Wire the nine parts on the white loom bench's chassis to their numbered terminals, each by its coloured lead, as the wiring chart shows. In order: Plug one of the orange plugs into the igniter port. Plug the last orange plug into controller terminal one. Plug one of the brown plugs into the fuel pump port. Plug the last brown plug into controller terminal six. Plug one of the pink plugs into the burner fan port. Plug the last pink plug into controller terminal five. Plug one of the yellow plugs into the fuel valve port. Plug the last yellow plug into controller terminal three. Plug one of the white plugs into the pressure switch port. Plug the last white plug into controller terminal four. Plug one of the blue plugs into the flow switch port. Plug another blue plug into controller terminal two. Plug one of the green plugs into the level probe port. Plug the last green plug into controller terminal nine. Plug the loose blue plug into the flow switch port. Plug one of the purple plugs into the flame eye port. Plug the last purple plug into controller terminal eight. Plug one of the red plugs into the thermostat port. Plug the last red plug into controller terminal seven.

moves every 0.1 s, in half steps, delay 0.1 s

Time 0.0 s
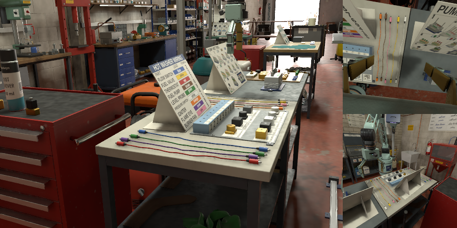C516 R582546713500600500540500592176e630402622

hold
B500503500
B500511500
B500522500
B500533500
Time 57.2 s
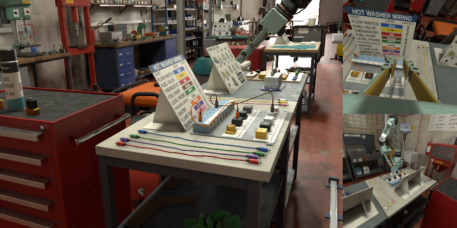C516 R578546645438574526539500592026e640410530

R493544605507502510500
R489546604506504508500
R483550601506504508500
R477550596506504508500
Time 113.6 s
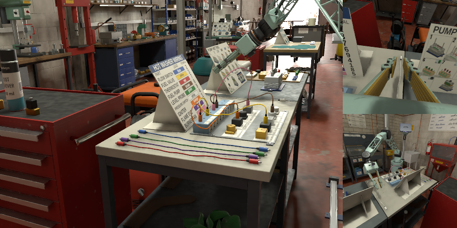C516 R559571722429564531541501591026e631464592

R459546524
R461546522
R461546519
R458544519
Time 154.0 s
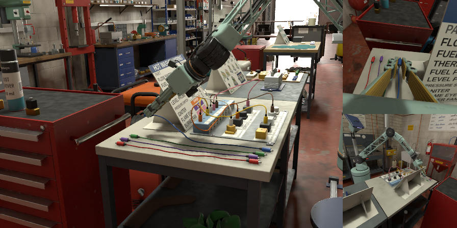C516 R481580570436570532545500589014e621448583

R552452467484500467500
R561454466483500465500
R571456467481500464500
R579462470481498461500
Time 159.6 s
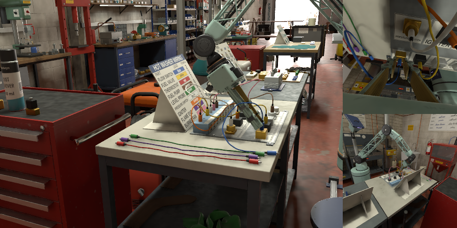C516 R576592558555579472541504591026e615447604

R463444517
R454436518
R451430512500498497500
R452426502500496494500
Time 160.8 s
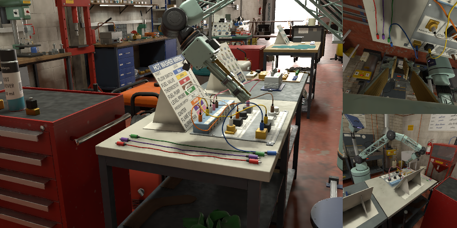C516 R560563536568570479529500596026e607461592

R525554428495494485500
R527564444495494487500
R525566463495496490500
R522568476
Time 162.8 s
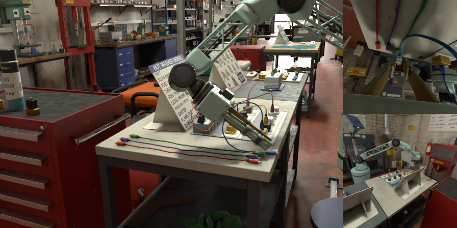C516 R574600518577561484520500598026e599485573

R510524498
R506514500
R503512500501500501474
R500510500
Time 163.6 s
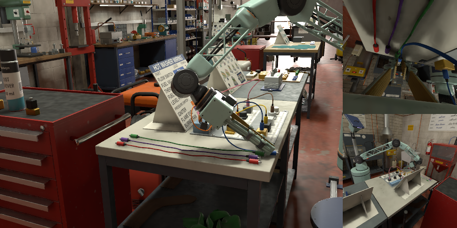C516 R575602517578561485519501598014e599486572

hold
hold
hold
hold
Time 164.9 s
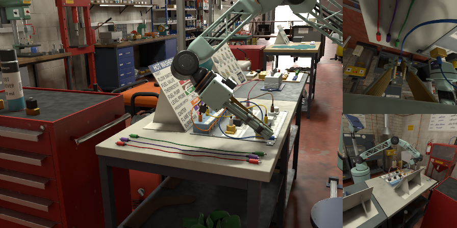C516 R574588520575565485520500598014e603476575

R487412520510502525500
R486414525511502532500
R483414530513502536500
R479416535513504539500
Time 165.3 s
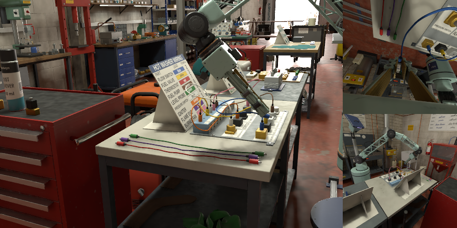C516 R571567525558580488523498597014e619451581

R475420542513504539500
R471426549514502538500
R466434558514502538500
R462444563514504538500
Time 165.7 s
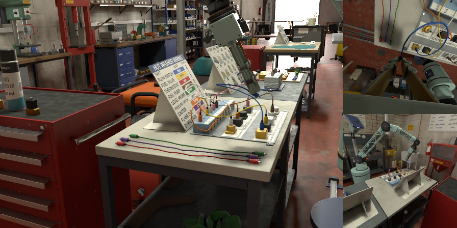C516 R565551536535594494527497596014e636433589

R461456570515504540500
R455468576515504540500
R454480580515502540500
R451490580516504539500
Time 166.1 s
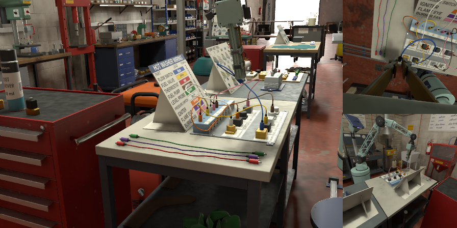C516 R556544551509600501531496595014e650421597

R453500581516504539500
R453508581515504540500
R454518580516504542500
R454526577516504542500
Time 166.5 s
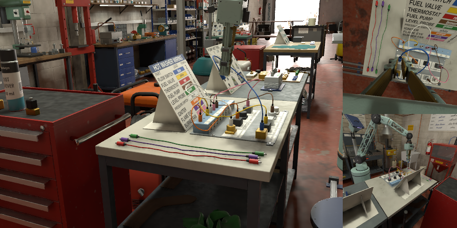C516 R547545567486599508535497594014e657416602

R458540570515504540500
R465550562514504538500
R474556546513504533500
R482556532511504529500
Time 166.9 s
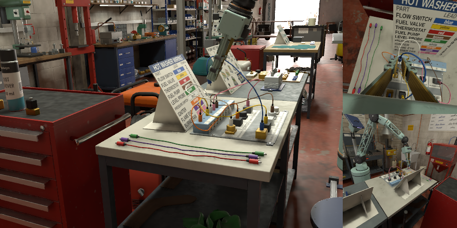C516 R538554581462591518538498592014e662412605

R488558522510502525500
R492564515509502522500
R495566509506502517500
R497562503505502513500
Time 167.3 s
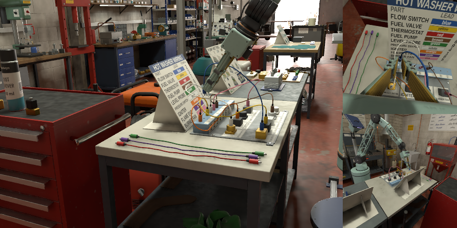C516 R536566585448582524540499592014e659414601

R499560501502500507500
R500560500
R503554500
R500544500500500500500
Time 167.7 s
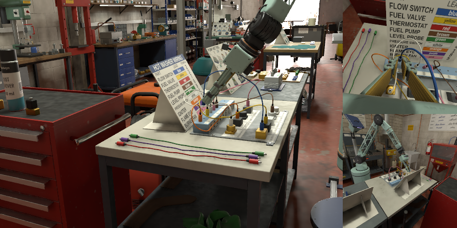C516 R535579586444579525540500591014e650421596

R501530501
R500520500
hold
hold
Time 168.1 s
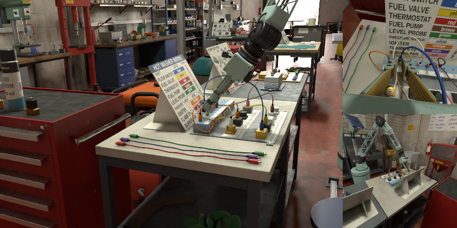C516 R535584586444579525541500591014e647423595

hold
hold
R500502500
hold
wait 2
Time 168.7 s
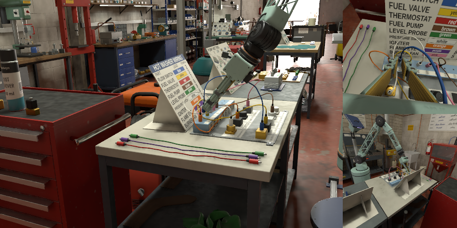C516 R535584586444579525541500591014e647423595

R501508499
R501516499501500501500
R501518499
R500514500
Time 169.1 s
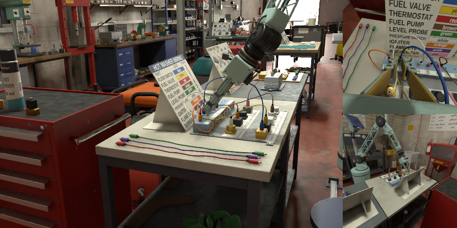C516 R536586585444579525541500591014e646424594

R500512500
R500514500
R500514500
R500516500
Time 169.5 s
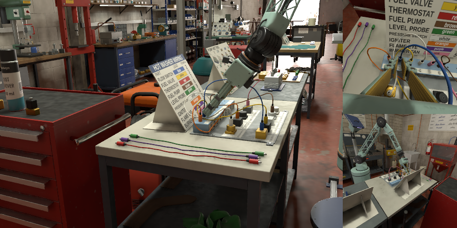C516 R536589585443578526541500591014e644426592

R500518500
R500522500
hold
hold
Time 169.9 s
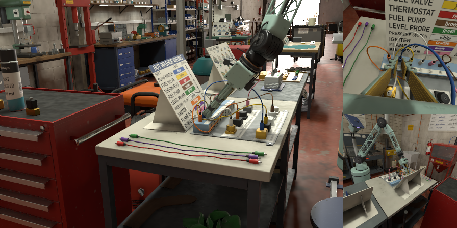C516 R536591585442577526541500591014e643426592

hold
hold
hold
R501504501
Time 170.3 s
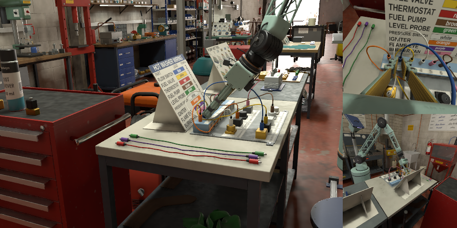C516 R536591585442578526541500591014e643427592

R501498501
hold
hold
hold
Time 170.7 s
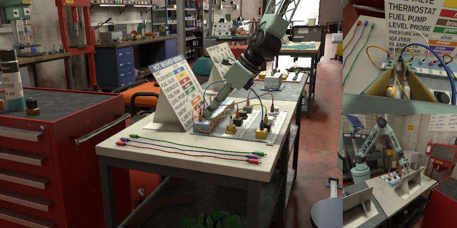C516 R536591585443579525541500591014e643426592

R500498500
hold
hold
hold
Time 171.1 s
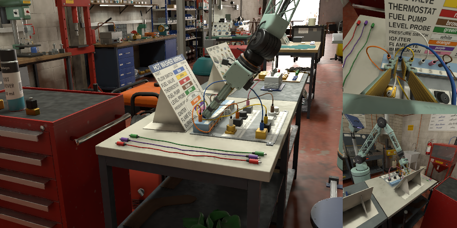C516 R536591585443578525541500591014e643426592

hold
hold
R501498501500500503500
hold
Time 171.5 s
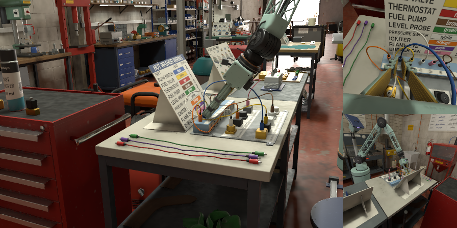C516 R536591585443578525540500592014e643426592

hold
R500498500
hold
hold
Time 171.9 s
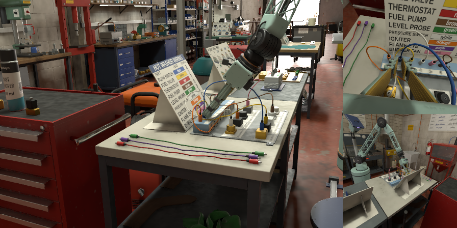C516 R536591585443578525540500591014e643426592

hold
hold
hold
hold
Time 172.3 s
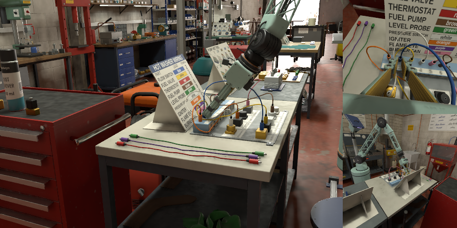C516 R536591585443578525540500592014e643426592

hold
hold
hold
hold
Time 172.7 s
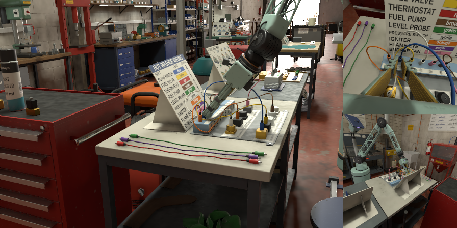C516 R536591585442578525540500592014e643426592

hold
R500500500500500500512
hold
hold
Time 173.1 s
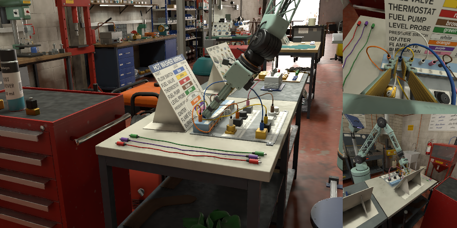C516 R536590585443578525541500591014e643426592

R504498498
R514482494
R528462487
R542442481
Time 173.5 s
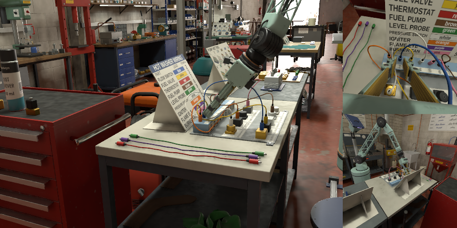C516 R538587584443578525540500592026e647423593

R549432479
R554424476
R557422473
R558418475
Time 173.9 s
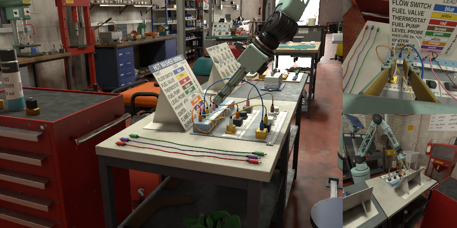C516 R548573580442578525540500592026e659416594

R557412476501502499500
R549404479503502500500
R536400481501502501500
R509406478503502503500
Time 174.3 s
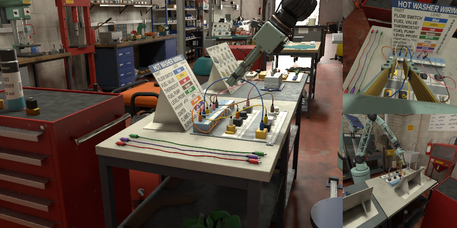C516 R559554575442577525540500592026e677407599

R482420470504502504500
R446464456504502504500
R421506447503502506500
R408536440505500507500
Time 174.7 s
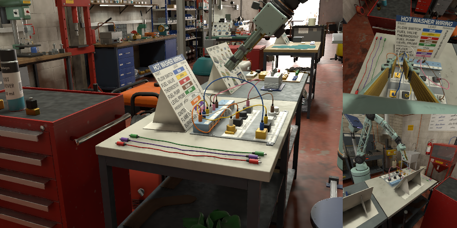C516 R553541568440575527541500591026e683405600

R411544443505500510500
R414548449503500511500
R412554454500498511500
R411556461500498511500
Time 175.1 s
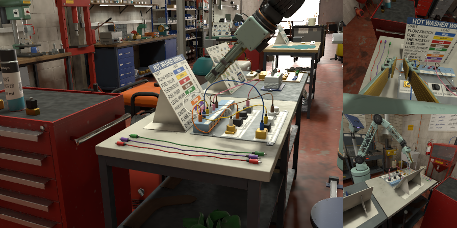C516 R535550556438572530543498590026e666415587

R409556469502498510500
R411558476502498510500
R413556485502498510500
R416554494500496511500
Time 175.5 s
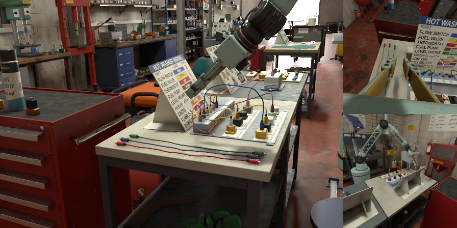C516 R515564550435569533543498590026e646432575

R418554501500496511500
R424550509502498510500
R427550512502498510500
R433546514
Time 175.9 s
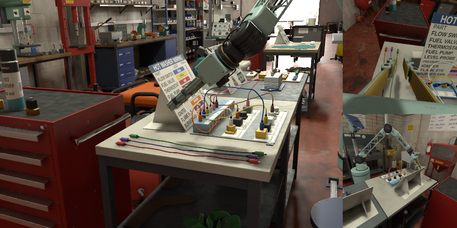C516 R499574551432565534543499590026e633443571

R436544517500496508500
R440540521
R444538519500498506500
R449534521
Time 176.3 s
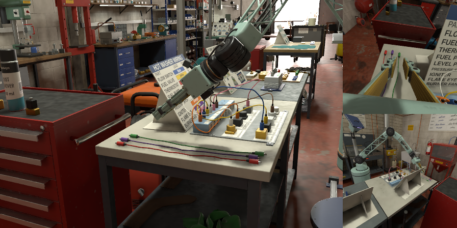C516 R488582554430563534543500590026e625450571

R453534522
R453532525500498503500
R454532520
R457530520
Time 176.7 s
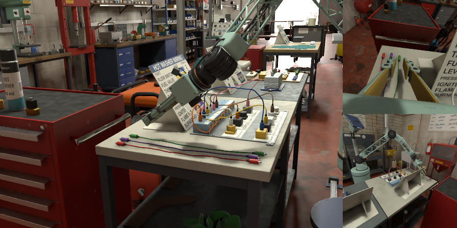C516 R477589559429562534543499590026e616460573

R464528519
R471520514
R481514509
R487508505
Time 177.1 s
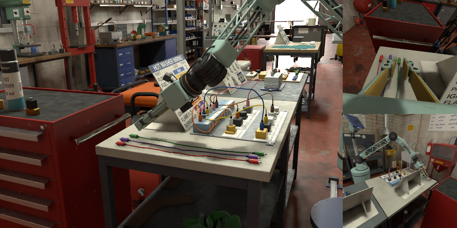C516 R470594562429562534543500590026e611465574

R494504503
R496502502
R499500501
hold
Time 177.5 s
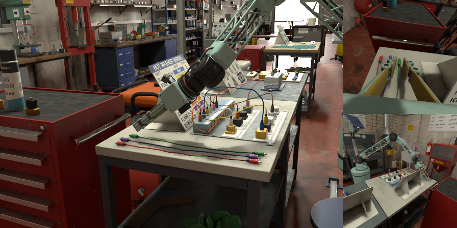C516 R469594562429562533542500591026e611466574

hold
R494508503
R486518506500502500500
R481530509
R482534508500502500500
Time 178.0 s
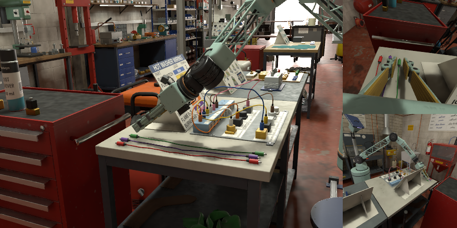C516 R468596563429562534543500590026e609467574

R486530506
R490524505
R494514503
R497508500
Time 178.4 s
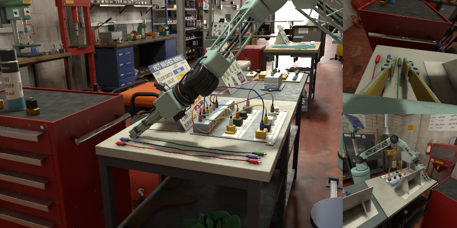C516 R465603565429562535544500590026e605473574

hold
R500502500500500500474
hold
hold
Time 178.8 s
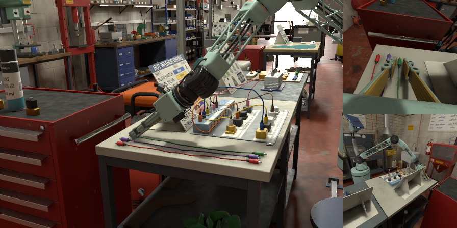C516 R465603565429562534544500590026e605473574

hold
hold
hold
hold
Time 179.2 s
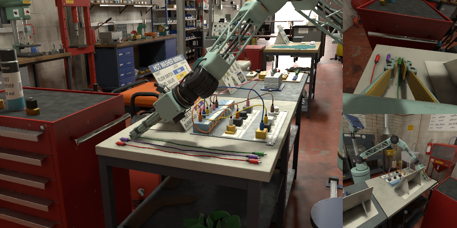C516 R465603565429562534544500590013e605473574

hold
R499476499
R501452496
R512426490
R521418484
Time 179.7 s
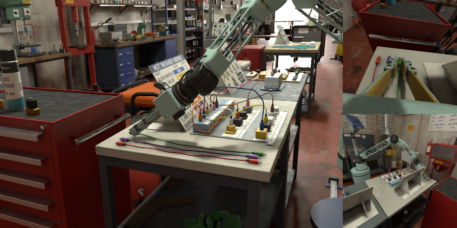C516 R465597564429562534543500590013e609468575

R530412479498502496500
R536414473497502492500
R543416471495502485500
R548416468493500480500
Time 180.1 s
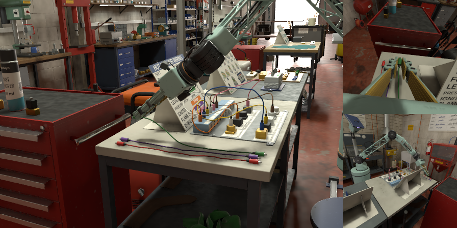C516 R472578559431564533543500590013e618456576

R555416466489500476500
R562416468489500474500
R573422480489500471500
R583432495487500469500
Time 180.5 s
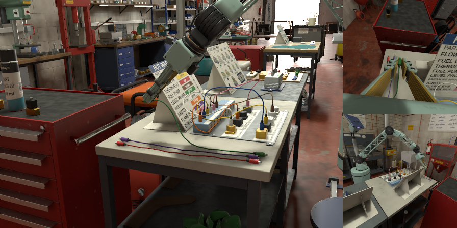C516 R484561553441576528543500590013e629443579

R591444513486502471500
R597454527486502468500
R599466537486500468500
R600472542487500467500
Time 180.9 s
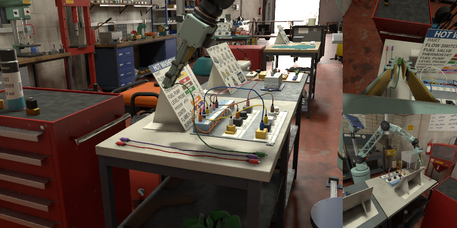C516 R503549556456587521542500591013e640430589

R600478551487500467500
R599484555487502467500
R596488558487502467500
R595492560489500468500
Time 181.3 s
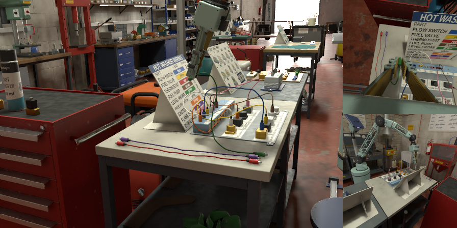C516 R524545566472595512542501591013e650420600

R595494562490500466500
R596496564489500468500
R593498564487500467500
R592500565487500467500
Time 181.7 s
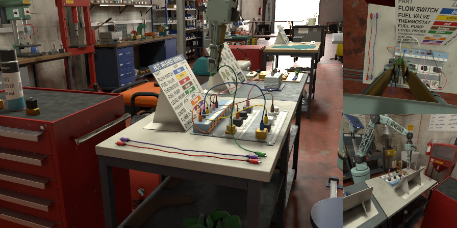C516 R544544579491600503541501591013e657414611

R591502567490500466500
R592506565490500466500
R592508565489500468500
R589510565489500468500
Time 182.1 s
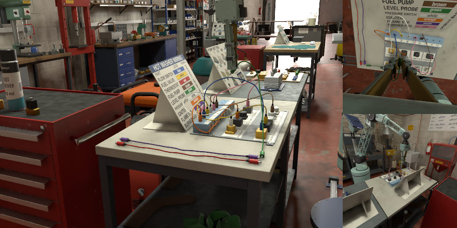C516 R563544592510599494541501591013e660411620

R588514564490500469500
R585520564490498469500
R582524564492498471500
R579526564492500471500
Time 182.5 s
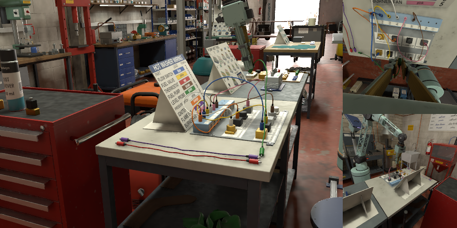C516 R582547605528595486541502591013e661410628

R576532559492500471500
R570536556492498473500
R563544552493498475500
R556546548493498478500
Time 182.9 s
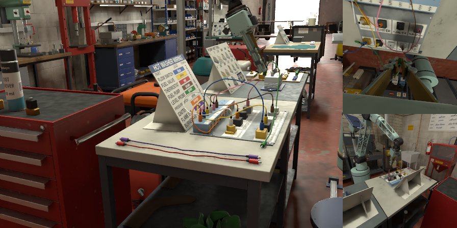C516 R595553616542588479542502591013e658411634

R546552545495498482500
R538556538497498486500
R528556531498498490500
R522556526501498493500
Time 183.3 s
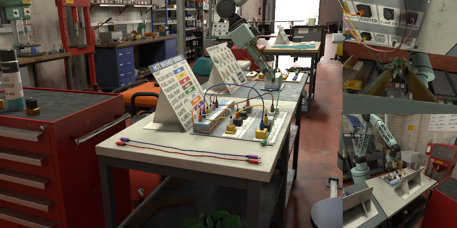C516 R606565626554580475541501591013e647418641

R514554521501498496500
R509554517
R508552515
R506550514501500501500
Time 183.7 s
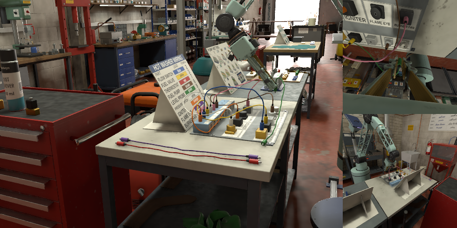C516 R609577630557578475541500591013e639423644

R503542514
R503534511
R503522506
R501512501
